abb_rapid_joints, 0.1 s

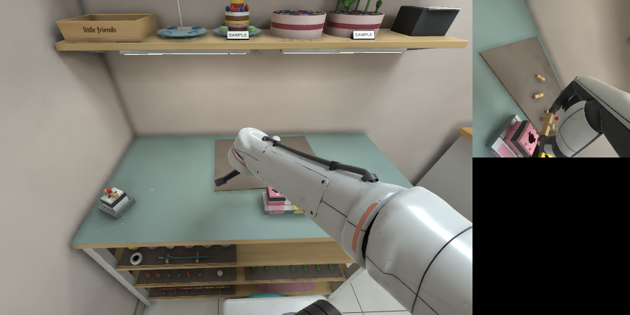R joints -21 -21 133 -65 52 22, 493 15 127, 7 -49 -87, 99 10 2, 32, tips 21 29 176, 21 101 178, 9 64 89, -15 61 79, -31 59 72. Torso joints 326. Base. Camera 24 154 621, 75 -3 -66, -3 -100 0
MoveAbsJ [-21.0,-21.0,133.4,-64.8,51.7,22.1], vmax, fine, tool0;
g_MoveTo 32.3;
Set_thumb [21.3,28.7,176.4];
Set_index [21.1,100.8,178.1];
Set_middle [9.3,63.9,89.2];
Set_ring [-14.7,60.9,79.4];
Set_little [-31.1,59.3,72.2];
Set_torso [326.3];
Set_base [0.0,0.0,0.0];

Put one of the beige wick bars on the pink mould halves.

MoveAbsJ [-24.0,-21.2,135.5,-70.3,59.3,27.3], vmax, fine, tool0;
g_MoveTo 17.1;
Set_thumb [22.4,41.7,174.4];
Set_index [22.9,89.0,176.1];
Set_middle [9.3,63.6,89.1];
Set_ring [-15.0,61.4,79.0];
Set_little [-30.2,58.7,73.0];
Set_base [-0.2,0.1,0.0];
